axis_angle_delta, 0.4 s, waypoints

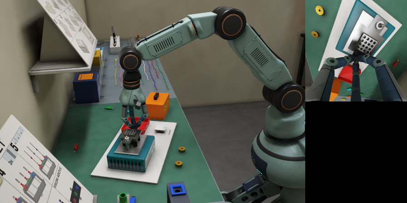R 542 17 933, 1 0 -100, 94 -34 1, 10, tips 0 -13 145, 10 6 146, -12 6 145. Base. Camera 558 987 1469, -8 -90 -42, -99 11 -4

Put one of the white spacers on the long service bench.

position: 0.0 0.1 2.3; rotation: 0.17 -0.79 0.59 0.1; gripper: 0.0; thumb: 0.0 0.5 -0.2; index: -0.6 -0.4 -0.3; middle: 0.6 -0.2 -0.2
base: 0.0 0.0 0.0
